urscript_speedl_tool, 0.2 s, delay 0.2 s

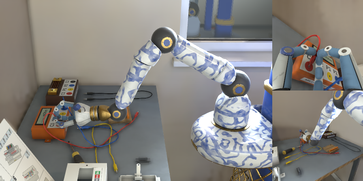R -313 738 1274, -99 12 5, 2 -23 97, 3, tips 0 -13 133, 6 4 130, -6 8 131. Base. Camera 833, 0 44 90, 100 -1 0

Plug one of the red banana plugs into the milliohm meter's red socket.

speedl(in_tool([-0.009, -0.007, -0.002, 0.00, 0.00, 0.00]), a=5)
rq_move(255)
set_thumb([0.000, 0.000, 0.000])
set_index([-0.005, -0.004, -0.008])
set_middle([0.010, -0.004, -0.003])
set_base([0.000, 0.000, 0.00])
